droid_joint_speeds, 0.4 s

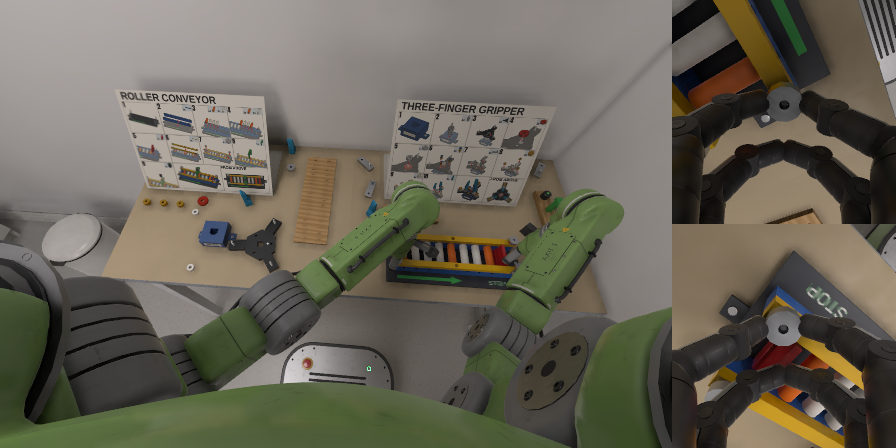R joints 37 -13 55 61 133 131 -35, 404 -446 76, -1 0 -100, -65 76 0, 17, tips 18 -16 145, 18 16 146, -18 5 141, -18 -5 141. L joints -45 -8 70 32 38 -115 54, 398 -121 77, 0 0 -100, -87 50 0, 17, tips 18 16 145, 18 -17 145, -18 -5 141, -18 5 141. Torso joints 750. Base. Camera 98 3 798, 47 4 -88, 8 -100 0

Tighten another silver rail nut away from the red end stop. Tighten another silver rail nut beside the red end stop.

[0.06, 0.24, -0.38, 0.22, -0.09, 0.12, 2.09, 0.98, 0.000, 0.000, 0.000, 0.000, 0.000, 0.000, 0.000, 0.000, 0.000, 0.000, 0.000, 0.000, -0.02, 0.21, -0.31, 0.16, 0.03, -0.07, -2.09, 0.98, 0.000, 0.000, 0.000, 0.000, 0.000, 0.000, 0.000, 0.000, 0.000, 0.000, 0.000, 0.000, 0.003, 0.000, 0.000, 0.000]
